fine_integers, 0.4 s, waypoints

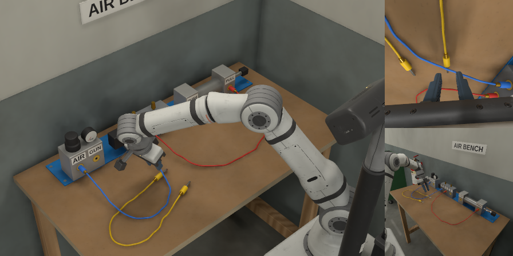R 552 277 72, 10 -41 -91, 97 23 1, 26. Base. Camera -517 1037 1314, 58 -50 -64, -64 -77 1
55196,27744,7174,17226,21725,-3717,2585,0,0,0

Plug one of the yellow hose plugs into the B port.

54926,28065,2047,17472,21580,-3741,2585,-2,3,-3
